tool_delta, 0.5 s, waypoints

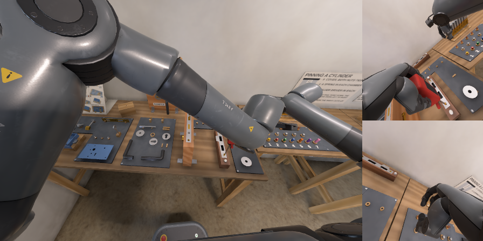R 483 449 494, 0 100 0, 32 0 95, 8, tips 18 29 108, 25 63 109, 6 44 75, -13 40 66. L 223 384 313, 1 100 -1, -15 -1 -99, 35, tips 17 -21 123, 26 -72 125, 6 -72 125, -14 -43 56. Base. Camera 612, 0 71 70, 100 0 0

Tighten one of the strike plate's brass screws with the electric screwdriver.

R500500500500500500501t500500500i500500500m500500500r500500499 L499499504501500500485t507453479i498525492m500523491r500500500 B500500500
